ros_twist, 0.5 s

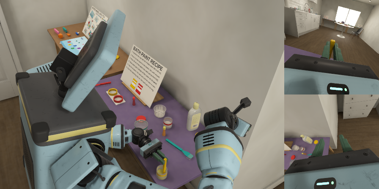R 560 -308 487, 80 16 -57, 21 -98 1, 50. L 397 -86 125, 16 -99 0, -99 -16 0, 13. Base. Camera -82 -708 1127, 39 69 -61, 87 -49 0

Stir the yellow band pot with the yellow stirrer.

right_twist: {linear: {x: 0.000, y: 0.000, z: 0.000}, angular: {x: 0.00, y: 0.00, z: 0.00}}
right_gripper: {position: 0.050}
left_twist: {linear: {x: 0.001, y: 0.042, z: 0.000}, angular: {x: 0.00, y: 0.00, z: 0.00}}
left_gripper: {position: 0.000}
cmd_vel: {linear: {x: 0.000, y: 0.000}, angular: {z: 0.000}}
